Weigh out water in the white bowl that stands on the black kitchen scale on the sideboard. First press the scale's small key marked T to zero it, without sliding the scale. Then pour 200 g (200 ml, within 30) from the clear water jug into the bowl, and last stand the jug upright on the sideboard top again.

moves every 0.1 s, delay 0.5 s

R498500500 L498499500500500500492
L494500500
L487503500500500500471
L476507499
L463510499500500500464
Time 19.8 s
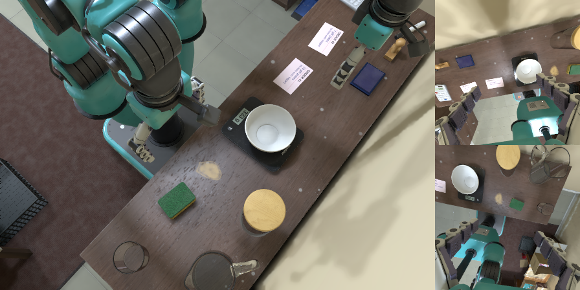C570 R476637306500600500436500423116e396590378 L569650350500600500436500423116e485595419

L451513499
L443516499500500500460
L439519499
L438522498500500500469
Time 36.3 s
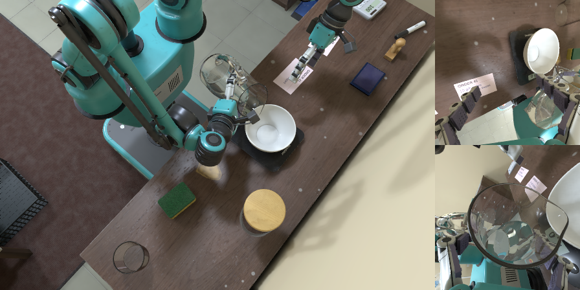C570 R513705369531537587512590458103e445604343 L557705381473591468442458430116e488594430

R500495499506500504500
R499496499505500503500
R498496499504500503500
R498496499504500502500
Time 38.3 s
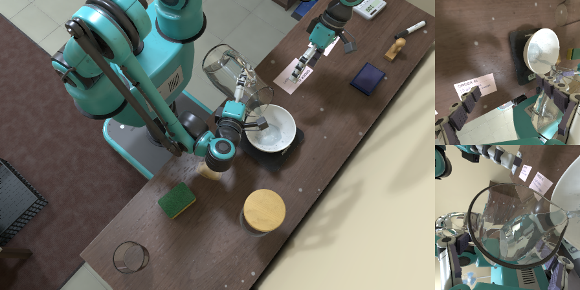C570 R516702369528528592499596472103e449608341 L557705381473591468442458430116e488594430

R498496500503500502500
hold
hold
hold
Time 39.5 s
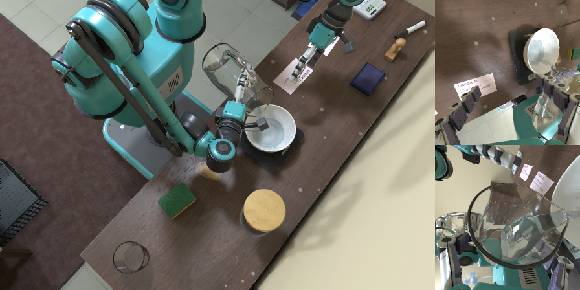C570 R515702369527526592497596473103e449608341 L557705381473591468442458430116e488594430

hold
hold
hold
hold
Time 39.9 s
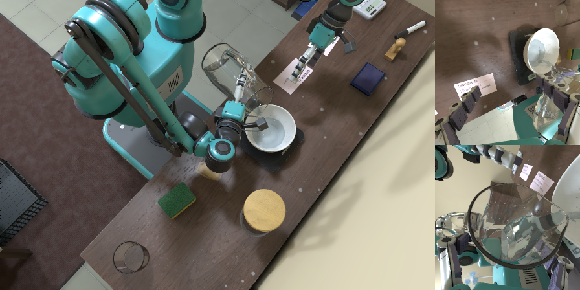C570 R515701369527526592497596473103e449608341 L557705381473591468442458430116e488594430

hold
hold
hold
hold
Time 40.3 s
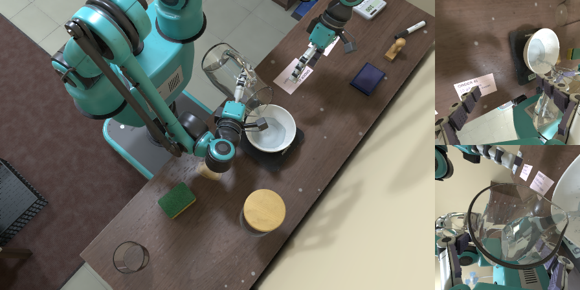C570 R515701369527526592497596473103e449608341 L557705381473591468442458430116e488594430

R498497499503500502500
R498496499
R499496498504500503500
hold
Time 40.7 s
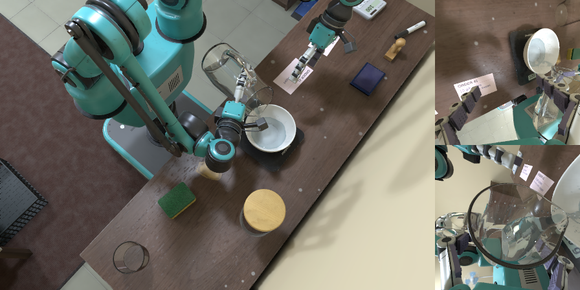C570 R515701369527526592497596473103e449608341 L557705381473591468442458430116e488594430

hold
hold
hold
hold
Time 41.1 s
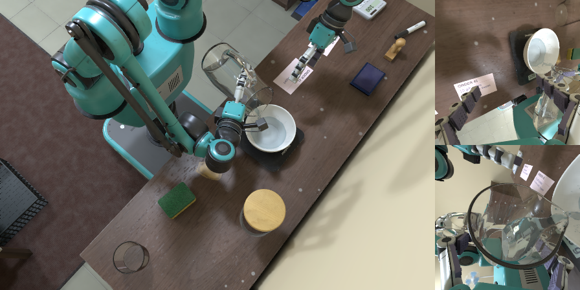C570 R515701369527526593497597474103e449608340 L557705381473591468442458430116e488594430

hold
hold
hold
hold
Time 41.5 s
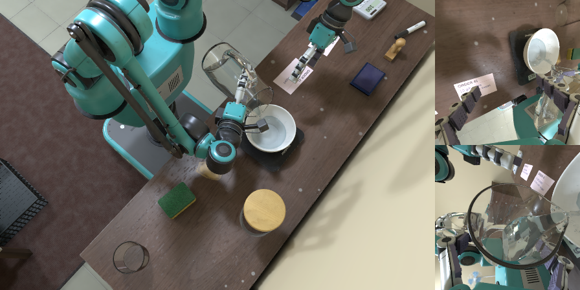C570 R515701368527525593496597475103e450608340 L557705381473591468442458430116e488594430

hold
hold
R498496499503500502500
hold
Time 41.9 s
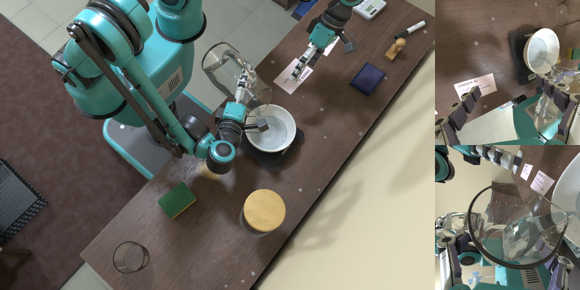C570 R515701368527525593496597475103e450608340 L557705381473591468442458430116e488594430

hold
R499497499503500501500
hold
hold
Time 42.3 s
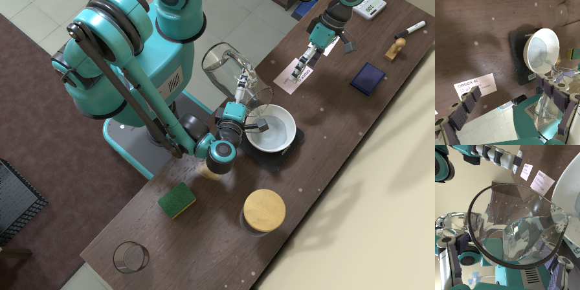C570 R515701368527525593496597475103e450608340 L557705381473591468442458430116e488594430

R498497500502500502500
R498497500
hold
hold
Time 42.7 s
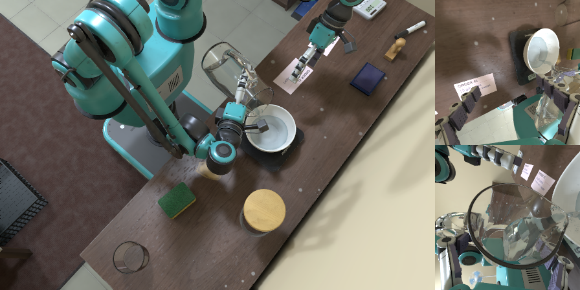C570 R515701368527524593495597476103e450609340 L557705381473591468442458430116e488594430

R498499500500500499500
R497501501496500497500
R496504503491500494500
R494506504487500491500
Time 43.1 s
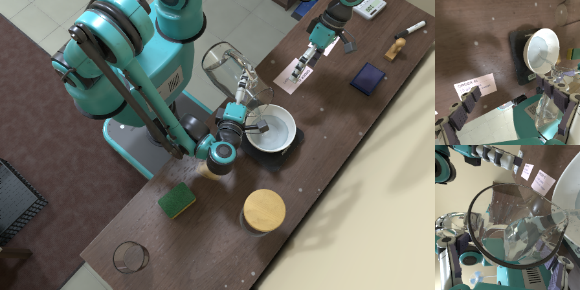C570 R515701368527524593494597477103e450609340 L557705381473591468442458430116e488594430

R493505507485500489500
R490502509484501489500
R485496510484501489500
R480489507484503490500
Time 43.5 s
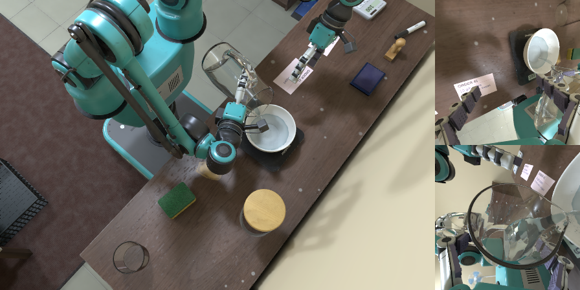C570 R515702369527527592497596473103e449607341 L557705381473591468442458430116e488594430

R474479492485508493500
R469470475487513496500
R466465461489517498500
R465463454491518499500
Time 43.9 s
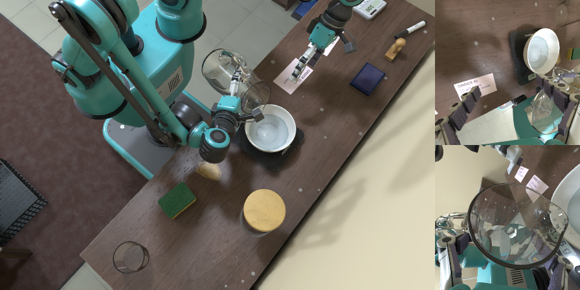C570 R513704371533541585511588453103e440600348 L557705381473591468442458430116e488594430

R466463452491519499500
R466462451491519499500
R466462451491520499500
R466462451491520499500
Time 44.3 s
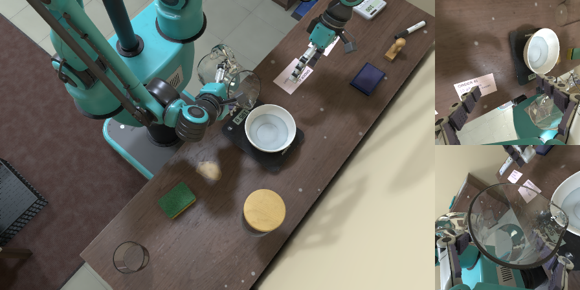C570 R505698368545555571512575435103e416591362 L557705381473591468442458430116e488594430

R466462451491520498500
R466462451491520498500
R465462450491520498500
R465463449490520499500
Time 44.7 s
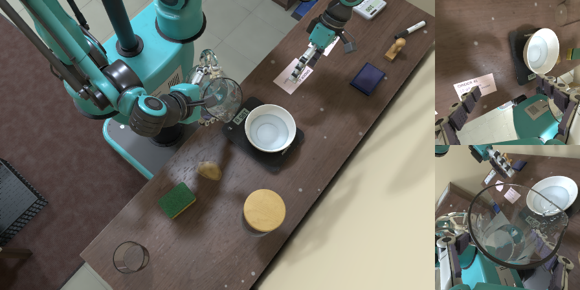C570 R493686351559562552498565424103e392592385 L557705381473591468442458430116e488594430

R468466448490520499500
R471470446490520500500
R477476445491521500500
R483482444491522501500
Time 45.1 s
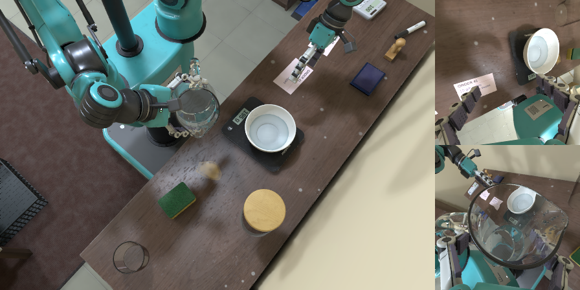C570 R484675337568566531483555418103e386598402 L557705381473591468442458430116e488594430

R489490444491522502500
R495496444492522503500
R502505445493522504500
R508511445494522504500
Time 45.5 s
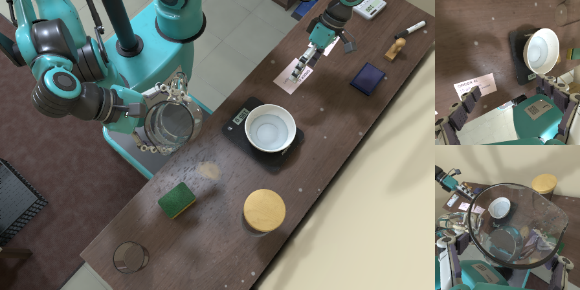C570 R472664318573568502462542418103e391604417 L557705381473591468442458430116e488594430

R514518445494522505500
R518522446494522506500
R522525447495522506500
R524526447495522505500
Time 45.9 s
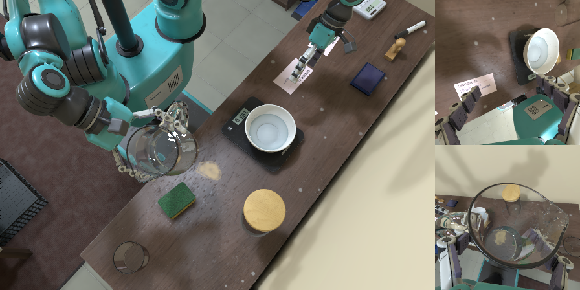C570 R469662299567570475440531426103e390602414 L557705381473591468442458430116e488594430

R525526447495521505500
R525527447495521505500
R524528448495521506500
R523527451496521505500
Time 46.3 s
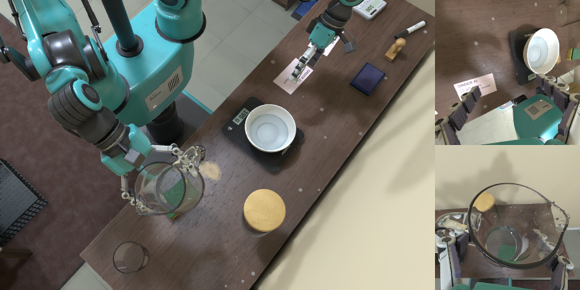C570 R474670280552571452421519442103e390595396 L557705381473591468442458430116e488594430

R516518466497515503500
R508507482
hold
hold
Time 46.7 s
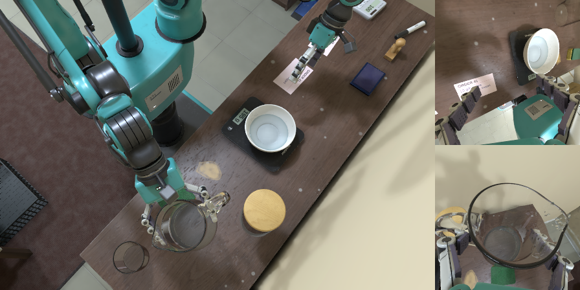C570 R482679264535570438409510461103e399590378 L557705381473591468442458430116e488594430

hold
hold
R499498500499500499500
hold
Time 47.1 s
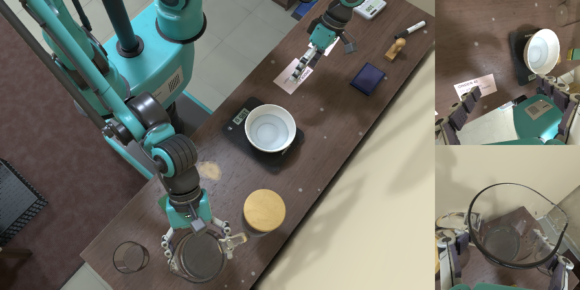C570 R489688251518568429402504479103e414591361 L558705380473591468442458430116e488594430

hold
hold
hold
R506508484498507501500
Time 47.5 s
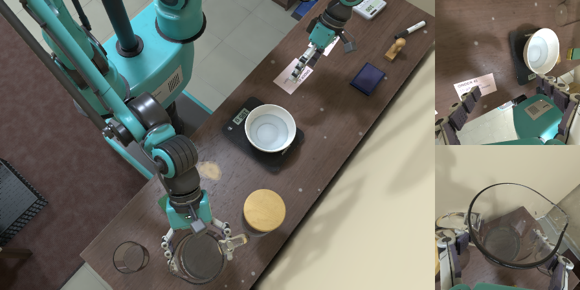C570 R488687251518568429402504479103e414591360 L557705381473591468442458430116e488594430

R513519470497513503500
R515531468497513503500
R511536478498509502500
R503532492
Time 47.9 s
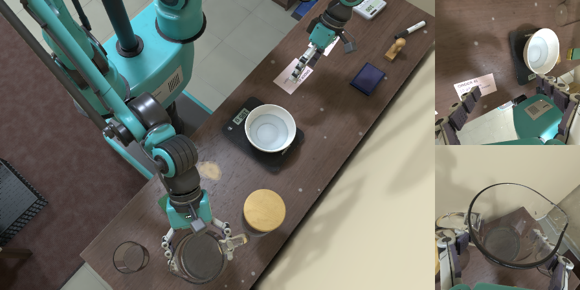C570 R488688251519567429402504479103e414591360 L557705381473591468442458430116e488594430

R498525499
R497517502
R498512501
R499506501
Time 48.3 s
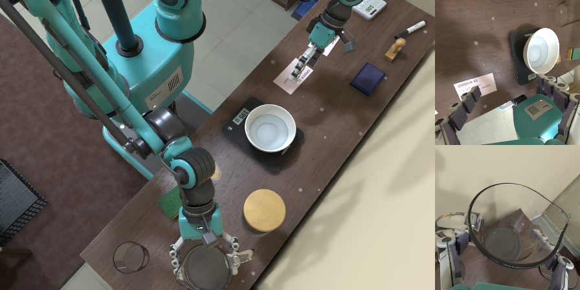C570 R492694243508565425401501490103e425594351 L557705381473591468442458430116e488594430

hold
hold
R498498501
hold
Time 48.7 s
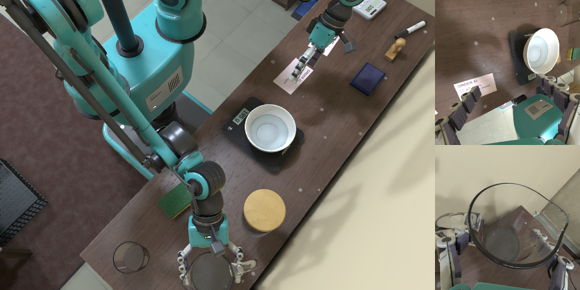C570 R493705241505565424400500493103e433599342 L557705381473591468442458430116e488594430

hold
hold
hold
hold
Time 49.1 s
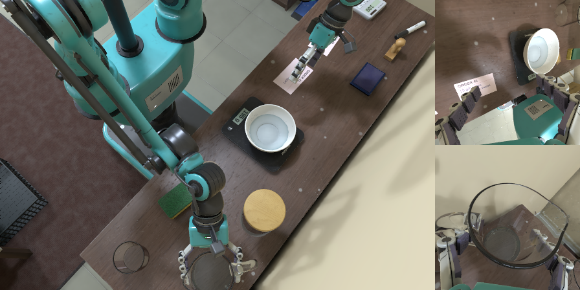C570 R493706241505565424400500493103e434600342 L557705381473591468442458430116e488594430

hold
hold
hold
hold
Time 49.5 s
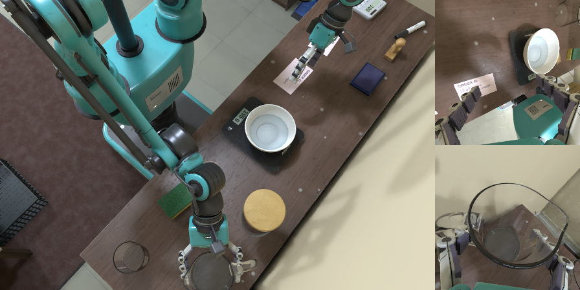C570 R493706241505565424400500493103e434600342 L557705381473591468442458430116e488594430

hold
R498500499500500500510
R498500499500500500508
hold
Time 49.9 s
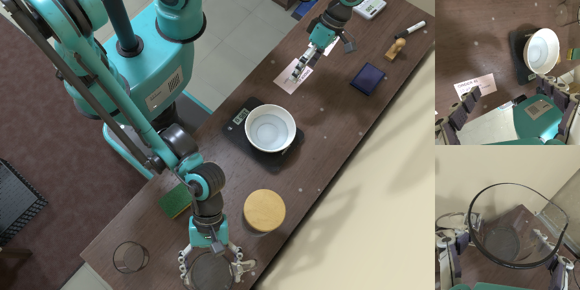C570 R493706241505565424400500493103e434600342 L557705381473591468442458430116e488594430

hold
R499499502
R498495507
R498489515500500500504
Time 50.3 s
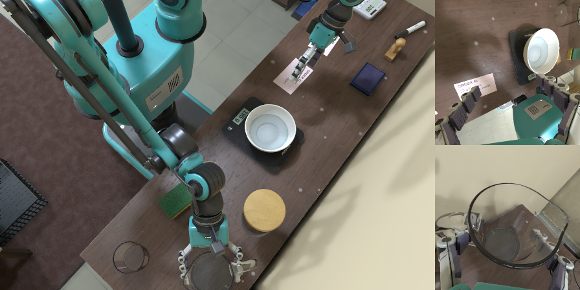C570 R493706241505565424400500493104e434600342 L557705381473591468442458430116e488594430

R497481524
R496474531
R496468536
R495464540501500500500
